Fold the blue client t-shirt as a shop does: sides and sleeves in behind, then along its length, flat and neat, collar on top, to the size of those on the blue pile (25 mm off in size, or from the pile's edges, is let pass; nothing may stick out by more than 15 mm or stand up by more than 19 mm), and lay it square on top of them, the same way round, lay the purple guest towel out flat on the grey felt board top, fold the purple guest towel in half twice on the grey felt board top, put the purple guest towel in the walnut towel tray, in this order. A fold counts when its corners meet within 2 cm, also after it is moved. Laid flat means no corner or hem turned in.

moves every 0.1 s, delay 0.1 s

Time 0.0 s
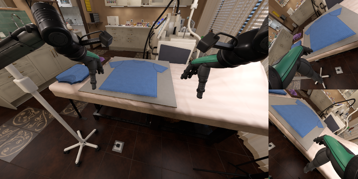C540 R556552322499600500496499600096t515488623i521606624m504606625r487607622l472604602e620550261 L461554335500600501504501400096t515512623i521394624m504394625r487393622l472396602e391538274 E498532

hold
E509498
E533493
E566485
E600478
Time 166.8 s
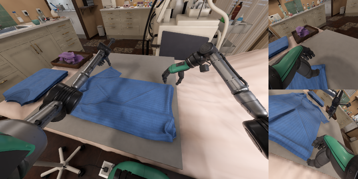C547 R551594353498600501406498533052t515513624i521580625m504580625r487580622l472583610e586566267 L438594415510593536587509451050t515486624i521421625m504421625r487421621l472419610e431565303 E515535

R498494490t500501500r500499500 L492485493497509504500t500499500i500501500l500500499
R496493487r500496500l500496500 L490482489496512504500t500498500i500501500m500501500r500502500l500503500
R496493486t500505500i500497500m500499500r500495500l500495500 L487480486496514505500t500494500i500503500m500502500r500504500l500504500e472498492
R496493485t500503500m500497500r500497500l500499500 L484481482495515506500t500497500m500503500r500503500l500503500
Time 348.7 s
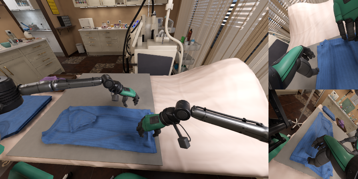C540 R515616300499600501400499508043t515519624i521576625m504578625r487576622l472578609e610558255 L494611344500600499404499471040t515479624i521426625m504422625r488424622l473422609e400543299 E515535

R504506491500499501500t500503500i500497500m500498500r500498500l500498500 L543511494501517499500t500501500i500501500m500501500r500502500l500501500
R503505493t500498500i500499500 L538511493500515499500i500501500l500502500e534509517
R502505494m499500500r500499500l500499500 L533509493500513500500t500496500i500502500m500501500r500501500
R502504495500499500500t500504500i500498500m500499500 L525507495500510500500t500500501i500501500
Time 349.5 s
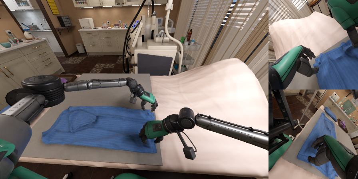C540 R518620295498600501400498506036t515523624i521572625m504574625r487573622l472575609e612560251 L520618340500600500400500506036t515478624i521428625m504425625r488427622l473425609e422550311 E515535

L500499500500500500500
hold
hold
hold
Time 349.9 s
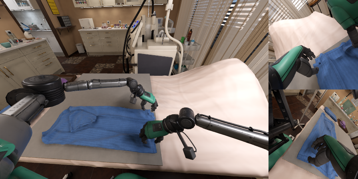C540 R518620295498600501400498506036t515522624i521572625m504572625r487573622l472575609e613560251 L520618340500600500400500506036t515479624i521427625m504427625r488427622l473425609e422550311 E515535

hold
L500500499
R500500500
L499499499
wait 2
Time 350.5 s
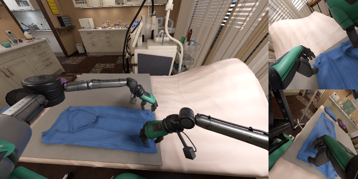C540 R518620295498600501400498506036t515522624i521572625m504572625r487573622l472575609e613560251 L520618340500600500400500506036t515479624i521427625m504427625r488427622l473425609e422550311 E515535

L500500500
R500499500
L500499500
Re502504502 Le498502502
R500499500e503507503 Le497505503
Re504511504 L500500500e496509504
R500497501e504511504 Le495509504
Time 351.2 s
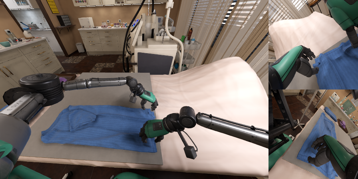C541 R517617294498600501400498506036t515522624i521572625m504572625r487573622l472575609e613559251 L520616339500600500400500506036t515479624i521427625m504427625r488427622l473425609e421549310 E515535

Re505514505 Le495512505
Re505514505 Le495513505
Re505515506 L500498500e495514505
Re504516507 Le495514505
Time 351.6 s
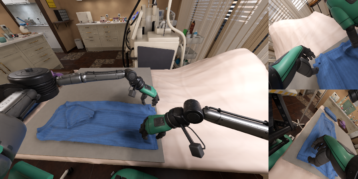C543 R516608290498600501400498506036t515522624i521572625m504572625r487573622l472575609e614555249 L519607336500600500400500506036t515479624i521427625m504427625r488427622l473425609e418545308 E515535

Re504517508 Le496515506
R500499501e504517508 Le496516506
Re504517508 Le497516506
Re503515508 Le497514506
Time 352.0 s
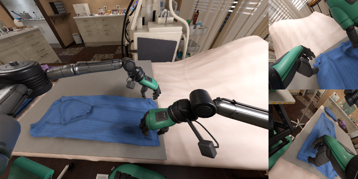C545 R515597286498600501400498506036t515522624i521572625m504572625r487573622l472575609e614551247 L517596331500600500400500506036t515479624i521427625m504427625r488427622l473425609e415540306 E515535

R500500500e503513508 L500500500e498512505
Re502511506 Le499511504
Re501509505 Le499509503
R500500500 L501500500
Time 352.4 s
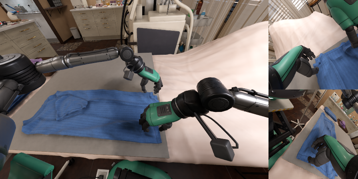C548 R514588281498600501400498506036t515522624i521572625m504572625r487573622l472575609e615548246 L516586327500600500400500506036t515479624i521427625m504427625r488427622l473425609e413536303 E515535

L500501499
hold
hold
hold
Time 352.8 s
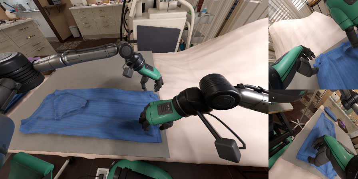C548 R514586281498600501400498506036t515522624i521572625m504572625r487573622l472575609e615547246 L516584326500600500400500506036t515479624i521427625m504427625r488427622l473425609e412536303 E515535

hold
R500502500 L501503500
R501504499500500501500 L502505499500500501500
R501507499499500502500 L503508498
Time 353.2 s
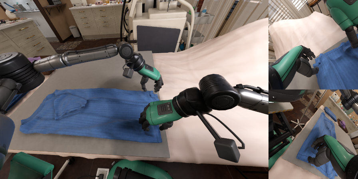C548 R514587281498600501400498506036t515522624i521572625m504572625r487573622l472575609e615547246 L516585326500600500400500506036t515479624i521427625m504427625r488427622l473425609e413536303 E515535

R502509499499500502500t500499500m500501500 L504510498500500501500t500501500r500499500
R503511499500500502500 L505513498500500502500
R503512499500500503500 L506514498
R503511499 L506514497500500502500
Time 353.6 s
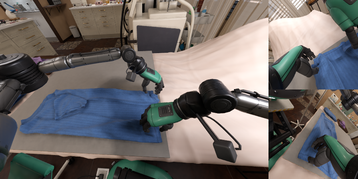C548 R514590281495600500400495506037t515521624i521572625m504573625r487573622l472575609e615549244 L518589325498600500400498506037t515479624i521427625m504427625r488426622l473425609e415537304 E515535

R502510499500501502500i500501500l500501500 L505512497m500499500l500499500
R501507500500501502500 L503509498501500501500
R501505500 L502506499
L501503499500501501500
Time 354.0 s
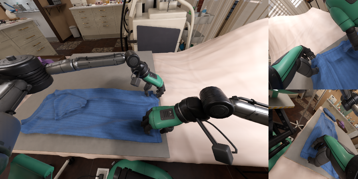C548 R515594280492600500401492506038t515521624i521573625m504573625r487573622l472576609e616551240 L519594324496600500400496505037t515479624i521427625m504427625r488426622l473424609e417539305 E515535

hold
L500500500500500500500
hold
hold
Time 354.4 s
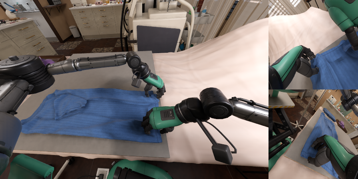C548 R515595280492600500401492506038t515521624i521573625m504573625r487573622l472576609e617551240 L520595324495600500400495506038t515480624i521427625m504426625r488426622l473424609e418539305 E515535

hold
hold
R500505500 L500504500
R500509499 L500508500
R500507499 L500507500
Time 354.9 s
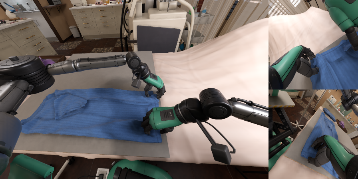C548 R515596281492600500401492506038t515521624i521573625m504573625r487573622l472576609e617552240 L520596324495600500400495506038t515480624i521427625m504426625r488426622l473424609e418539305 E515535

R500503500 L500503500
hold
hold
hold
R500501500 L500502500
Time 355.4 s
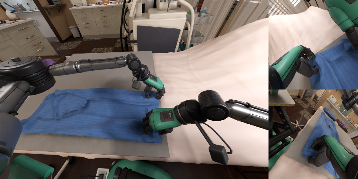C548 R515597281491600500401491506038t515521624i521573625m504573625r487573622l472576609e616552240 L520597324495600500400495506038t515480624i521427625m504426625r488426622l473424609e418540305 E515535

R500503500 L500503500
hold
Li500499500
hold
Rm500500501 Lm499500501
hold
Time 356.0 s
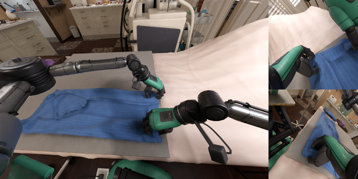C548 R515598281492600500401492506038t515521624i521573625m504573625r487573622l472576609e616553240 L520598325496600500400496506038t515480624i521427625m504427625r488426622l473424609e418540306 E515535

L499503500
L499504500
Lm500499501
hold
Rt500499500
Rt500499501
Lt500499500
hold
Lm500498501
Lt501499500
Lm500498502
hold
Rm500501500 Lt501498500
hold
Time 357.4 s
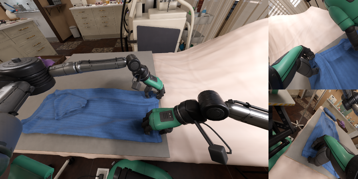C548 R515598281492600500401492506038t515521625i521573625m504573625r487573622l472576609e616552240 L520598325496600501400496506037t515479624i521427625m504427625r488426622l473424609e418541306 E515535

Rt501499499 L499505500
R500504500t501498499
Lm500497501
hold
Ri500501500l500499500
Rt500504500i500498500m500499500r500495500l500495500 L499505500t501500500
Rt501509500i500496500m500498500
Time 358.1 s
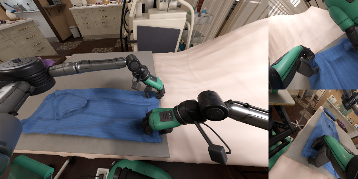C548 R515598281492600501401492506038t515520624i521574625m504573625r487573622l472575609e616553240 L520598325496600501400496506037t515479624i521427625m504427625r488426622l473424609e418541306 E515535

Rt501512498i500494499 Lt500499500r500501500
Rt501512498i500494499m500496499r500498500l500497500 Lt500496500i500501500m500500501r500505500l500505500
R501503500m500495500r500497500l500497500 Lt500492499i500504500m500501500r500506500l500506500
Rt500501500i500498500m500496500r500497500l500497500 Lt501488498i500506499m500503500
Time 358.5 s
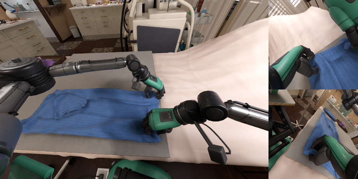C548 R515598281491600501401491506023t516532622i521568624m504571624r487569622l472570609e617553240 L520598325496600501400496506036t515478624i521427625m504427625r488429622l473427609e418541305 E515535

Rt499497501r500497500l500497500 Lr500503500l500503500
Rt499496501i500500501m500497500r500497500 Lt501495499m500503500r500502500l500502500
Rt499496501r500498500 Lm500503500r500502500l500503500
Rt500494502i500502501m500501501r500503499l500505500 Lt500500501r500502500
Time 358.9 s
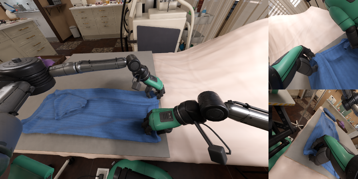C548 R515598281491600501401491506024t515530623i521567625m504571625r487566622l472567609e617553240 L520598325496600501400496506025t515471623i521432624m504429624r488433622l472431609e418541306 E515535

Rm500498500r500504499 Lt500495499i500502500m500503500
Rt500498501i500501500m500500501l501502500 Lt500494499i500503500m500503500
Rt500499500i500499500r500499500l501498500 Lt501491498i500505500m500504500r500501500l500501500
Rt500503500i500497500m500499500r500495500l500495500 Lt501491498r500502500l500502500
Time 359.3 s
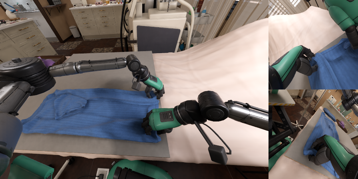C548 R515598281491600501401491506027t515528624i521568625m504571625r487569621l472571609e617553240 L520598325496600501400496506021t515470623i521434624m504432624r488435622l472433609e418541306 E515535

Rt501508498i500495499m500498499 Lt501490497i500504499m500504500r500502500l500502500
Rt501513497i500493498m500496499 Lt501492498i500503499r500503500l500503500
Rt501511497i500492498r500498500l500498500 Lt501495499
Lt500499500i500501500
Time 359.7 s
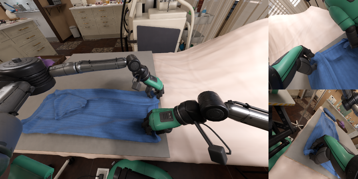C548 R515598281491600501401491506015t516537622i521564625m504570624r487565621l472566609e617553240 L520598325496600501400496506013t515464622i521438624m504435624r488438622l472436609e418541305 E515535

Rt500504499m500497500r500498500 Lt501495499i500502500m500502500r500501500l500501500
Ri500495499m500497500r500498500l500499500 Lt501496499
Rm500497500r500498500l500499500 Lt501493498i499503499m500503500r500501500
Rt500504499i500494499m500497500r500497500l500498500 Li499504499r500501500l500501500
R502503500m500497500 Lt501493498m500503500
Rm500497500 Lt501493498r500501500
Rt500505499i500494499m500497500r500498500l500498500 Li500503499l500501500
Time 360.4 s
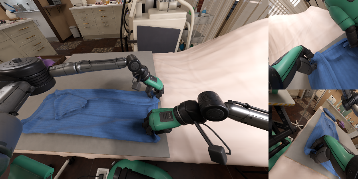C548 R515598281491600501401491506009t516540622i521562625m504566624r487562622l472563609e617553240 L520598325496600501400496506009t515462622i520440624m504437624r488440622l472438609e418541306 E515535

Ri500494498r500498500 Lm500502500r500501500
Ri500493498m500496499r500497500 Lt501493498r500501500l500501500
R502504500t500506498l501499500 Li500503499
Lm500503500
Rl500499500 Lr500501500
Rm500497500r500498499 Li500504499
Ll500501500
Ri499493498
Lt501493498r500501500
Rr501498500
Rm500497499
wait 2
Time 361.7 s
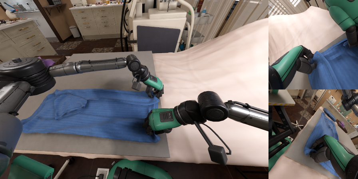C548 R515598281491600501401491506007t516540622i521560625m504564624r488560622l472560609e617553240 L520598325496600501400496506007t515461622i521440624m504438624r488442622l472440609e418541306 E515535

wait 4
L499505500
hold
hold
hold
R502501500 L499501500
R501497500 L499498500
R500491501 L499492501t501493498i500504499m500503499l500501500
R499486501l500499500 L498485501r500501500
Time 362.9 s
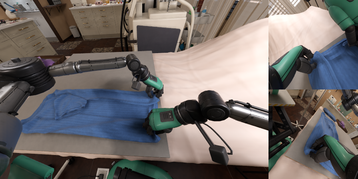C548 R515597280491600500401491506006t516540622i521559625m504563624r488559622l472560609e616552240 L520598324495600500400495506005t515460622i521441624m504439625r488442622l472440609e418540305 E515535

R497481500500500499500 L496480500i500504499
R495479500500500498500t500507498m500498500 L495479499500500499500t501494498r500501500e494490499
R492479501500500497500e495491517 L493480500m500502500e491490497
R489481501499500497500r500498500e492490520 L489481501499500498500l500501500e489493495
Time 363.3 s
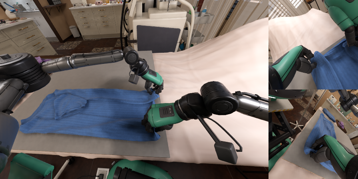C548 R514589280493600500400493506005t516541622i521559625m504562624r488559622l472559609e616550242 L518589324496600501400496506003t516459622i521442624m504440624r488443622l472441609e416537305 E515535

R487481501499500497500i500493499l500499500 L488480501i500504499
R487482501500500497500t500507497i500493498 L487482500500500498500m500503499r500501500
R489484501500500497500m501498500 L488484500
R490486501500500498500t500508497i500493498r500498499l501499500 L489487501t501493498
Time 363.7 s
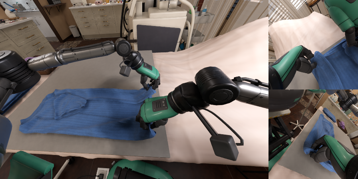C548 R509581281498600500400498506004t516541622i521558625m504562624r488557622l472559609e612546250 L513581325499600500400499506003t516459622i521442624m504441625r488444622l472442609e411534302 E515535

R492489501m500498500 L492490501499500500500i500505499
R494492500500500499500 L495492500499500499500l500501500
Rt500509497m500498499 L497496500m500503499r500501500
Lt501492497
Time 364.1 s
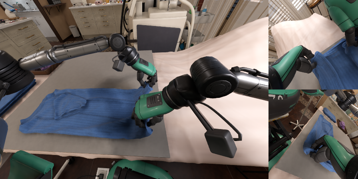C548 R506577281500600499400500506004t516540623i521558625m504561625r488556622l473558609e609544255 L510577325500600500400500506002t516459622i521442624m504441624r488444622l472443609e407533300 E515535

Ri499493497l500499500 Li499505498l500501500
Lr500501500
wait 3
R496496500 L496496500501500500500
R491492501 L491492500
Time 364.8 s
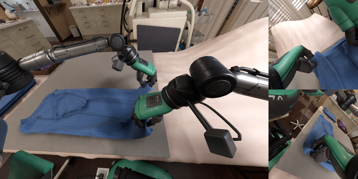C548 R506577281500600499400500506004t516541623i521558625m504561624r488556622l473557609e609543256 L510577325500600500400500506002t515459622i520442624m504441625r488445622l472444609e407533300 E515535

R485487501 L485487500502500500500
R480483501 L480483500502500500500
R475480502 L475479501503500500500
R472478503 L472478502503500500500
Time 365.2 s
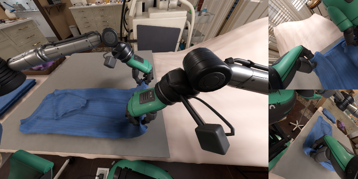C548 R500572281500600499400500506004t516541623i521558625m504561624r488556622l473557609e604541261 L504573325500600502400500506002t515459622i520442624m504441625r488445622l472444609e403532297 E515535

R469478502e473483523 L470478501503500500500
R468479502 L469479501503500500500
R468480502 L467480501503500500500
R467482502 L466482502503500500500
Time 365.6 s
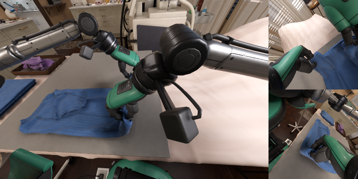C548 R488563282500600499400500506004t516541623i521558625m504561624r488556622l473557609e593535271 L492564326500600507400500506002t515459622i520442624m504441625r488445622l472444609e394530290 E515535

R466484503 L466484502504500500500
R465485503 L466485502504500500500
R465486503 L465486502504500500500
R465487503e467486510 L465487501504500500500
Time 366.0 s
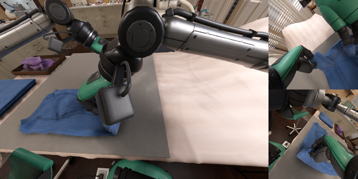C548 R474556283500600499400500506004t516541623i521558625m504561624r488556622l473557609e579530278 L478557327501599513400500506002t515459622i520442624m504441625r488445622l472444609e386530280 E515535

R465488503e467486508 L465489501505500500500
R465490502e467487506 L465490502505500500500
R467492502e470484503 L467491502504500500500
R471494502e475480500 L471493502503500500500
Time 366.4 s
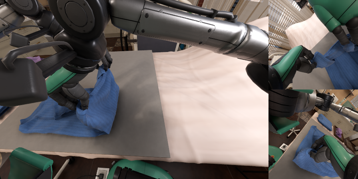C548 R459551284500600499400501506004t516541623i521558625m504561624r488556622l473557609e565524281 L463552328501598520400500506002t515459622i520442624m504441625r488445622l472444609e380530270 E515535

R479495502e483481498 L479496501503500500500
R486497501e488487498 L485498501
R493498501 L493499500
L498500500500500501500
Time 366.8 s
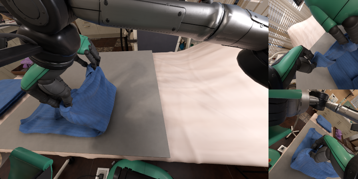C548 R449550285500600499400501506004t516541623i521558625m504561624r488556622l473557609e556517281 L453550329502597524400500506002t515459622i520442624m504441625r488445622l472444609e377530263 E515535

hold
hold
hold
hold
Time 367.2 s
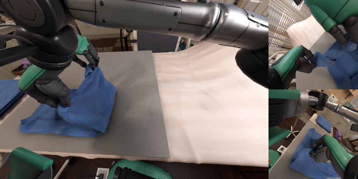C548 R449550285500600499400500506004t516541623i521558625m504561624r488556622l473557609e556517281 L452550329501597524400500506002t515459622i520442624m504441625r488445622l472444609e377530263 E515535

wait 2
R501500501 L501499501 B499500500
R502500503 L502499503500501500500 B498500501
R503499505 L503499505 B496500502
R504499506501501500500 L505500506 B494500503
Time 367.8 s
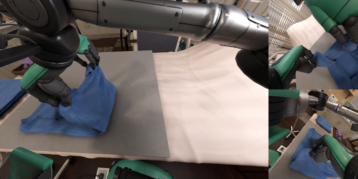C548 R449550286500600499400500506004t516541623i521558625m504561624r488556622l473557609e556517281 L453550330501597524400500506002t515459622i520442624m504441625r488445622l472444609e377530264 E515535

R505499508 L506500508 B492501504
R506500509500501500500 L508499510501501500500 B490501505
R506500512500501500500 L508499512 B488501506
R507500514500501500500 L510500513500502500500 B487500507
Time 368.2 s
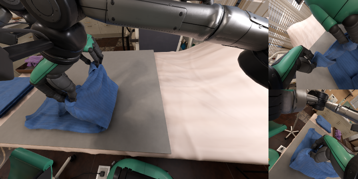C548 R451550290500600499400500508004t516541623i521558625m504561624r488556622l473557609e558518282 L456550334501597524400499507002t515459622i520442624m504441625r488445622l472444609e379530269 E515535

R509499515500502500500 L511499514 B486501507
R511499516 L513499515500502500500 B485501508
R511500517500502500500 L513500516e509496516 B485501508
R510500517 L513500517501502499500 B484501509
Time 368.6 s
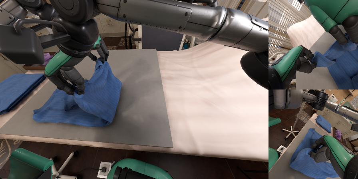C548 R455550297500600499400500510004t516541623i521558625m504561624r488556622l473557609e560520282 L461550340502597524401500510002t515459622i520442624m504441625r488445622l472444609e383530276 E515535

R511500518501502500500 L514499518501502500500 B483501509
R511499517 L514500517500502500500 B483501509
R512499517500502499500e506499499 L514499517 B483501509
R512500518e506499499 L514499517501501500500 B483501508
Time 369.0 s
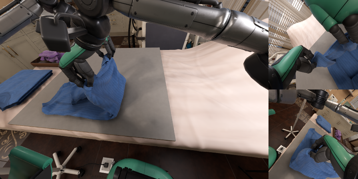C548 R460549304500600500401500512004t516541623i521558625m504561624r488556622l473557609e563521282 L466550347503597524401500512002t515459622i520442624m504441625r488445622l472444609e388528284 E515535

R511500518500502500500 L514500517501502500500 B484501508
R511500516 L513499516 B485501508
R511499515500502500500 L513499515500502500500 B486501508
R510500514 L512500513 B486500507
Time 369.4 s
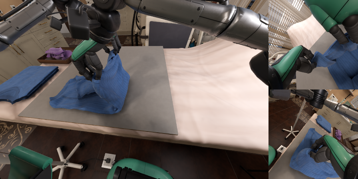C548 R464549311500600499401500515004t516541623i521558625m504561624r488556622l473557609e565521281 L472549354503597524401500514002t515459622i520442624m504441625r488445622l472444609e394527290 E515535

R509500512500501500500 L511499512 B487500507
R508500511501501500500 L509499511501501500500e510495508 B489501506
R506499509501501500500 L508499509 B491501505
R505500508500501500500 L506500508500501500500 B493500504
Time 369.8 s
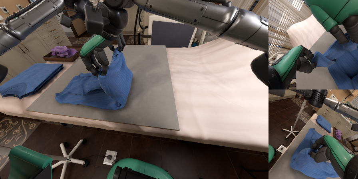C548 R468549316500600500401500516004t516541623i521558625m504561624r488556622l473557609e566522281 L476549359504597524401500517002t515459622i520442624m504441625r488445622l472444609e399527295 E515535

R504500507 L505501506 B494500503
R504499504500501500500 L505499503 B496500502
hold
L500499500 B499501501
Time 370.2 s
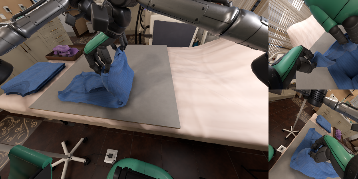C548 R469549318500600499402500518004t516541623i521558625m504561624r488556622l473557609e566522281 L478549361504597524401500517002t515459622i520442624m504441625r488445622l472444609e402526297 E515535

R502500500 L502500500
R504500500 L504500500 B500503502
R506500499 L507500499500501500500 B501504503
R508500499 L510500498 B501506504
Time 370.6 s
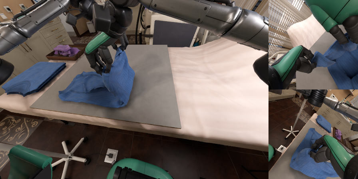C548 R471549318500600500402500518004t516541623i521558625m504561624r488556622l473557609e568522281 L479549361504597524401500517002t515459622i520442624m504441625r488445622l472444609e403526297 E515535

R509500499500501500500 L511500498500501500500 B500507504
R512499498 L513499498500501500500 B500508505
R514499497500502500500e514498496 L515499497 B500509506
R516500497e515497495 L518499497500502500500 B500510507
